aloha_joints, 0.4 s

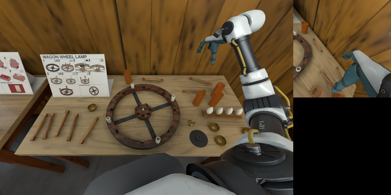R joints 34 58 94 58 -88 3, 499 -522 1137, 0 0 -100, 100 0 0, 96, tips 15 -11 123, 24 104 125, 6 105 125, -10 40 66, -21 39 60. Torso joints 407. Base. Camera 67 -31 1503, 58 -21 -78, -34 -94 0
[0.590, 1.016, 1.639, 1.009, -1.540, 0.059, 1.00, 0.015, -0.011, 0.123, 0.024, 0.104, 0.125, 0.006, 0.105, 0.125, -0.010, 0.040, 0.066, -0.021, 0.039, 0.060, 0.407, 0.000, 0.000, 0.000]

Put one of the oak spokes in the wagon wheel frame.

[0.438, 0.968, 1.569, 0.910, -1.354, 0.088, 0.65, 0.015, 0.010, 0.124, 0.024, 0.081, 0.126, 0.006, 0.084, 0.125, -0.010, 0.040, 0.066, -0.021, 0.039, 0.060, 0.407, 0.000, 0.000, 0.000]
